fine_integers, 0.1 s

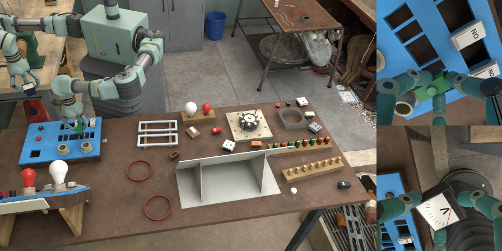R 390 -295 998, 0 0 -100, -99 13 0, 54, tips 0 -34 146, 28 17 146, -32 20 146. L 455 10 905, 0 2 -100, -87 -50 -1, 22, tips 0 17 146, 16 -10 146, -17 -10 146. Base. Camera 1139 800 1903, -64 -24 -73, -36 93 1
39019,-29490,99760,-20672,23606,38,5387,0,-3371,14602,2831,1730,14618,-3220,2002,14639,45452,966,90536,-27025,15628,96,2152,0,1734,14587,1617,-950,14594,-1741,-1019,14559,0,0,0

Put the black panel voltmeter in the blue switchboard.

39011,-29388,99818,-20683,23610,29,3945,0,-2252,14319,1687,1020,14278,-1799,928,14139,45626,462,89108,-26979,15789,-40,649,0,1295,14419,114,-546,13892,-238,-538,13866,1,5,-1
